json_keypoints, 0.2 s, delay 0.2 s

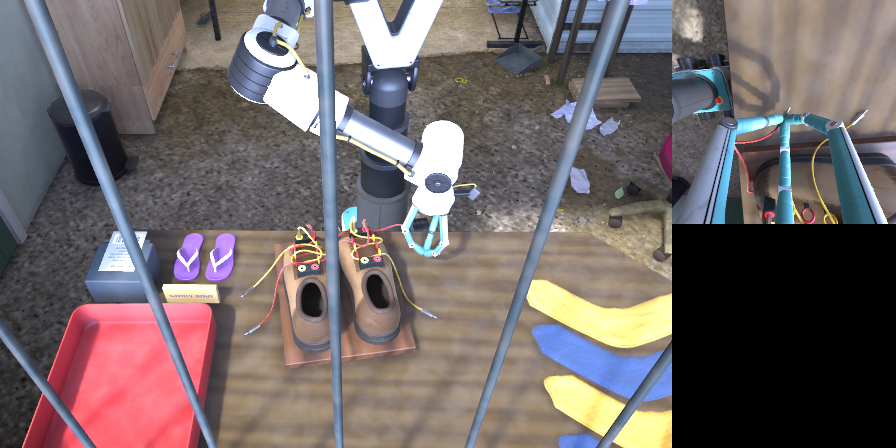R 464 -7 846, -1 -1 -100, 81 -58 0, 1, tips 0 -8 199, 5 4 199, -4 4 199. Base. Camera 1298 -304 1835, -69 8 -72, 14 99 -2
{"arm": {"points": [465.4, -5.9, 966.4, 455.3, -1.4, 846.5, 472.3, -13.5, 846.4], "thumb": [0.0, -8.2, 199.5], "index": [5.0, 4.1, 199.3], "middle": [-4.1, 4.2, 199.5]}, "base": [0.0, 0.0, 0.000]}

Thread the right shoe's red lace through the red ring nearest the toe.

{"arm": {"points": [470.3, 1.8, 934.3, 461.0, 6.3, 814.4, 477.2, -5.4, 814.3], "thumb": [0.0, -0.9, 197.1], "index": [-2.7, -1.2, 196.2], "middle": [3.8, -2.1, 195.9]}, "base": [-0.2, 0.0, 0.000]}
